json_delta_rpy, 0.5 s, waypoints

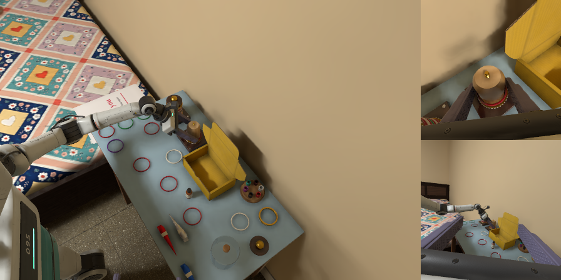R 394 -165 1126, 36 93 -7, 93 -36 0, 128. L 693 432 811, 69 -16 -71, -23 -97 0, 71. Base. Camera 438 -319 1871, 24 53 -81, 94 -32 7

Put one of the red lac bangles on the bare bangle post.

{"right": {"position": {"x": -0.1, "y": -0.1, "z": 0.0}}, "left": {"position": {"x": -0.2, "y": 0.1, "z": -4.6}, "rotation": {"roll": 0.1, "pitch": 0.0, "yaw": 0.0}, "grip": 0.65}}
